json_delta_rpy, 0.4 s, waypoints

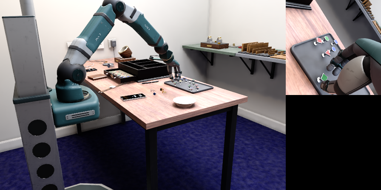R 674 195 47, 8 -7 -99, 92 39 4, 22, tips 15 28 125, 21 65 126, 4 66 125. Base. Camera -80 -1011 419, 39 87 -31, 91 -42 -3

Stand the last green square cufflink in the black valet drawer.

{"arm": {"position": {"x": 3.1, "y": 1.6, "z": -20.0}, "rotation": {"roll": -0.1, "pitch": -0.1, "yaw": 0.0}, "thumb": {"thumb_x": -0.1, "thumb_y": 0.5, "thumb_z": 0.0}, "index": {"index_x": 0.0, "index_y": -0.1, "index_z": 0.0}}}
